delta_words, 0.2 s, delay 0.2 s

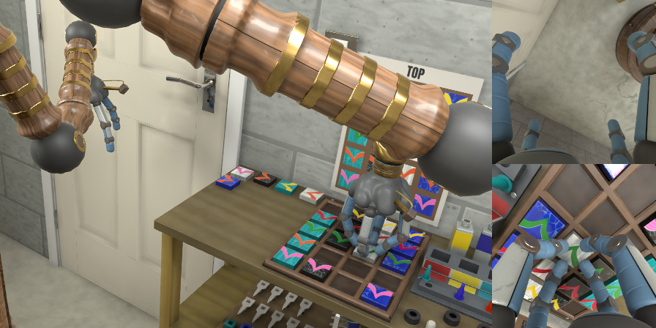R 336 622 918, 0 100 0, -86 0 52, 31, tips 0 -25 178, 27 -1 179, 0 26 178, -27 -1 179. L -407 607 1335, 0 100 0, 79 0 -62, 195, tips 0 110 179, 110 0 179, 0 -110 179, -110 0 179. Base. Camera 1461, 4 44 90, 100 -10 0

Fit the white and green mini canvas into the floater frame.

R left 2 up 3 away 2 open 16t500492501i507501500m500508500r493501500 L right 0 tipaway 0 B500500500
